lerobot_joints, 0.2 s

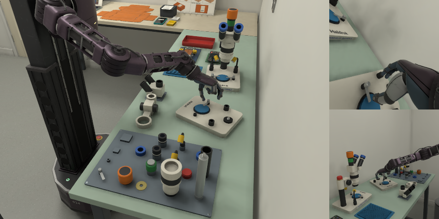R joints 65 19 -84 70 20 -54 58, 661 -52 65, 26 -15 -96, 96 19 23, 47, tips 13 9 105, 20 69 106, 5 70 105, -8 34 55, -18 32 50. Torso joints 692. Base. Camera 732 -965 651, -23 78 -59, 96 28 0
{"j1.pos": 65.2, "j2.pos": 19.4, "j3.pos": -84.3, "j4.pos": 69.8, "j5.pos": 19.6, "j6.pos": -54.0, "j7.pos": 58.5, "grip.pos": 59, "thumb_x.pos": 12.7, "thumb_y.pos": 9.5, "thumb_z.pos": 104.7, "index_x.pos": 19.8, "index_y.pos": 69.4, "index_z.pos": 105.6, "middle_x.pos": 5.4, "middle_y.pos": 69.5, "middle_z.pos": 105.1, "ring_x.pos": -8.3, "ring_y.pos": 34.1, "ring_z.pos": 55.3, "little_x.pos": -18.1, "little_y.pos": 32.4, "little_z.pos": 49.8, "t1.pos": 691.7, "forward.pos": 0.0, "left.pos": 0.0, "turn_left.pos": 0.0}

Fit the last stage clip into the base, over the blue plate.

{"j1.pos": 65.0, "j2.pos": 21.5, "j3.pos": -84.2, "j4.pos": 72.5, "j5.pos": 19.9, "j6.pos": -53.6, "j7.pos": 57.9, "grip.pos": 42, "thumb_x.pos": 12.7, "thumb_y.pos": 20.5, "thumb_z.pos": 104.7, "index_x.pos": 19.8, "index_y.pos": 58.4, "index_z.pos": 105.6, "middle_x.pos": 5.4, "middle_y.pos": 57.5, "middle_z.pos": 105.1, "ring_x.pos": -8.5, "ring_y.pos": 34.2, "ring_z.pos": 55.5, "little_x.pos": -17.9, "little_y.pos": 32.5, "little_z.pos": 49.9, "t1.pos": 691.7, "forward.pos": 0.1, "left.pos": -0.1, "turn_left.pos": 0.0}
